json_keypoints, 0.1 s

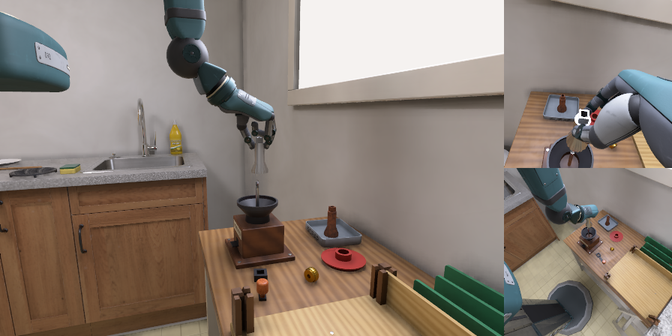R 522 51 1116, 25 42 -87, 86 -51 0, 6, tips 15 33 124, 16 63 125, 6 45 63. Base. Camera 271 -562 1189, 35 92 -19, 93 -36 -1
{"arm": {"points": [492.0, 0.6, 1220.7, 511.3, 57.8, 1116.1, 533.7, 44.3, 1116.2], "thumb": [15.1, 32.8, 124.1], "index": [15.9, 63.2, 125.0], "middle": [6.4, 44.7, 62.8]}, "base": [0.0, 0.0, 0.000]}

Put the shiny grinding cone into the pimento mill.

{"arm": {"points": [488.8, 4.0, 1211.6, 510.3, 59.7, 1107.0, 527.5, 49.6, 1107.1], "thumb": [18.3, 52.9, 117.0], "index": [18.6, 44.4, 118.2], "middle": [6.4, 44.8, 62.8]}}
